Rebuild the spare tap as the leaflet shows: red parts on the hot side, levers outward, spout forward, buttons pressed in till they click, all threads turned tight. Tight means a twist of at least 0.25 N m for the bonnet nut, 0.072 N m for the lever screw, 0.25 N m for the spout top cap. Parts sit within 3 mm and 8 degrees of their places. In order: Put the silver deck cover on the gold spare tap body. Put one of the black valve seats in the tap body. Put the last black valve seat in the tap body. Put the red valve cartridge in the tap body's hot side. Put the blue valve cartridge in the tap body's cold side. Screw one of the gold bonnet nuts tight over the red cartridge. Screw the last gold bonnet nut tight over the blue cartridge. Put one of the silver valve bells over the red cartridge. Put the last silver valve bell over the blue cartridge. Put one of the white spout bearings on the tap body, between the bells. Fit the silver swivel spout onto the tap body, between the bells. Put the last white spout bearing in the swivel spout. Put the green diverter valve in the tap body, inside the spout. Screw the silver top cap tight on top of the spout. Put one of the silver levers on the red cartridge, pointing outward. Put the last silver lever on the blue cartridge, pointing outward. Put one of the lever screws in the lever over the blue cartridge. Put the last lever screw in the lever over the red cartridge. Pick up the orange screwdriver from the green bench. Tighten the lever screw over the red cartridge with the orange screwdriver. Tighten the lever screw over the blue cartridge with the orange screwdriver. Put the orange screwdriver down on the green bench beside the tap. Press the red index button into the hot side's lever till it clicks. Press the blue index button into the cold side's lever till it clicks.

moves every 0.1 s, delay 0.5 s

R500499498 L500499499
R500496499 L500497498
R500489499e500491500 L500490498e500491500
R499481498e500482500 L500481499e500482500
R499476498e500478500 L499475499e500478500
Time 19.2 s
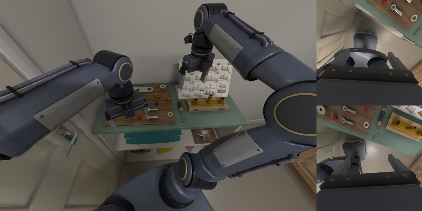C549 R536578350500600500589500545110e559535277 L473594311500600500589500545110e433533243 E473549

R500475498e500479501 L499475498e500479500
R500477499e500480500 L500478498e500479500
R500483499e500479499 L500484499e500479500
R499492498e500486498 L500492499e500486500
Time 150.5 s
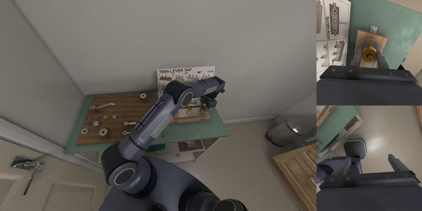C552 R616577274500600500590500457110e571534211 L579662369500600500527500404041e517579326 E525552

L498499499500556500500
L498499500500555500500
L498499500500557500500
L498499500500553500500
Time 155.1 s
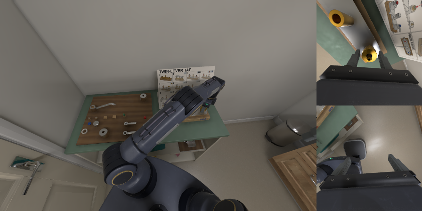C552 R616577274500600500590500457110e572534211 L579662369500600500551500586053e525580317 E525552

L498500499500504500500
L498500499500523500500
L498500499500544500500
L498500499500555500500
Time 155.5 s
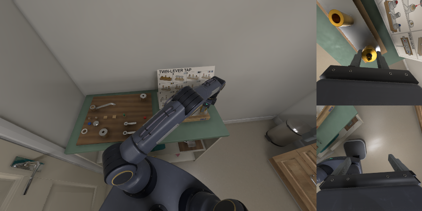C552 R616577274500600500590500457110e572534211 L579662369500600500551500586041e525580317 E525552

L498500499500557500500
L498500499500555500500
L498500499500557500500
L498500499500556500500
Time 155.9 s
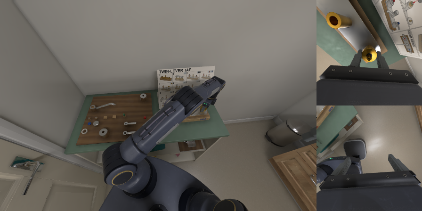C552 R616577274500600500590500457110e571534211 L579662369500600500562500578040e525580318 E525552

L498500499500556500500
L498500499500556500500
L498500499500557500500
L498500499500556500500
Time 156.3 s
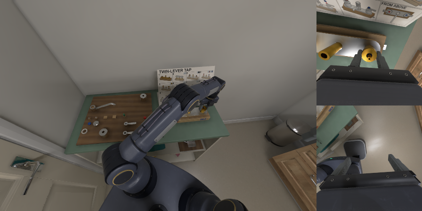C552 R616577274500600500590500457110e572534211 L579662369500600500600500507040e522579321 E525552

L498500499500557500500
L498500499500556501500
L498500499500557501500
L498500499500556500500
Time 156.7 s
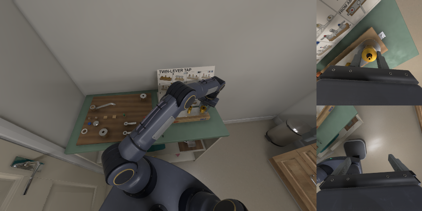C552 R616577274500600500590500457110e572534211 L579662369500600500572500431040e519579324 E525552

L498500499500556500500
L498500499500556500500
L498500499500557500500
L498500499500556500500
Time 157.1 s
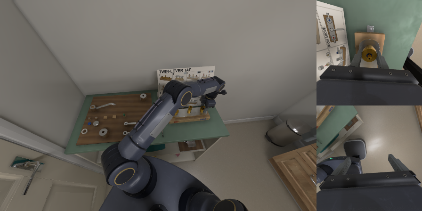C552 R616577274500600500590500457110e572534211 L579662369500600500496500400040e517580327 E525552

L498500499500557500500
L498500499500557500500
L498500499500553500500
L498500499500533500500
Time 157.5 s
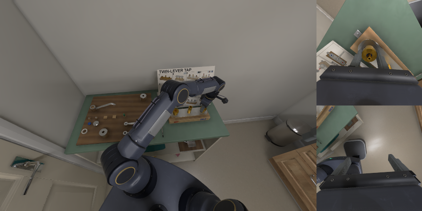C552 R616577274500600500590500457110e571534211 L579662369500600500423500436040e514581330 E525552

L498500499500512500500
L498500499500502500500
hold
hold
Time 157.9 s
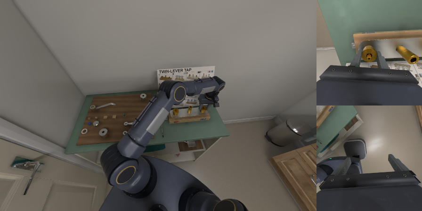C552 R616577274500600500590500457110e571534211 L579663369500600500401500513040e512583333 E525552

L499499499500500500500
hold
hold
hold
